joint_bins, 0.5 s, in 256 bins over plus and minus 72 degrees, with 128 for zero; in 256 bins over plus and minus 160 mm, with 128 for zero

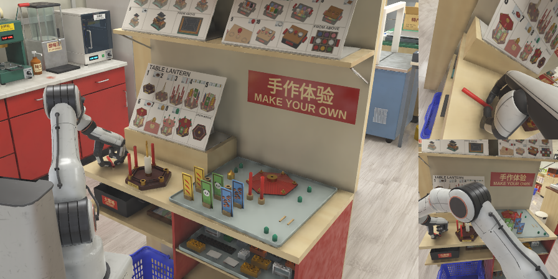R joints -28 41 78 -64 77 77, 709 189 1, -6 -6 -100, 60 -80 1, 2, tips 25 50 155, 26 81 157, 10 64 89, -14 61 80, -31 60 72. Torso joints 453. Base. Camera -814 -572 831, 90 21 -39, 22 -97 0

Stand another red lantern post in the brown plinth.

128 128 128 128 128 128 23 128 124 128 127 135 128 128 126 140 128 124 137 129 125 136 128 128 128 128
